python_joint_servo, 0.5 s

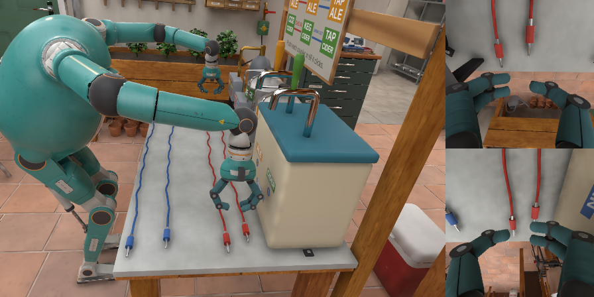R joints 71 90 -57 66 88 -81 2, 491 -633 840, -3 -18 -98, 99 -10 -1, 29, tips 0 -23 130, 12 23 131, -12 23 131. L joints 100 54 -74 79 80 -90 36, 607 230 849, 7 18 -98, -98 20 -3, 28, tips 0 23 130, 12 -22 131, -12 -22 131. Torso joints 411. Base. Camera 276 -1194 1359, 25 83 -49, 97 -24 8
right.servo_j([1.236, 1.568, -1.000, 1.158, 1.530, -1.411, 0.042])
right.gripper.move(0.029)
right.move_thumb(0.000, -0.023, 0.130)
right.move_index(0.012, 0.023, 0.131)
right.move_middle(-0.012, 0.023, 0.131)
left.servo_j([1.746, 0.950, -1.288, 1.379, 1.395, -1.568, 0.623])
left.gripper.move(0.028)
left.move_thumb(0.000, 0.023, 0.130)
left.move_index(0.012, -0.022, 0.131)
left.move_middle(-0.012, -0.022, 0.131)
torso.move(0.411)
base.move(0.000, 0.000, 0.000)

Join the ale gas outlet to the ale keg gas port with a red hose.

right.servo_j([1.242, 1.547, -1.004, 1.118, 1.503, -1.406, 0.048])
right.move_thumb(0.000, -0.024, 0.130)
left.servo_j([1.755, 0.898, -1.296, 1.318, 1.399, -1.603, 0.678])
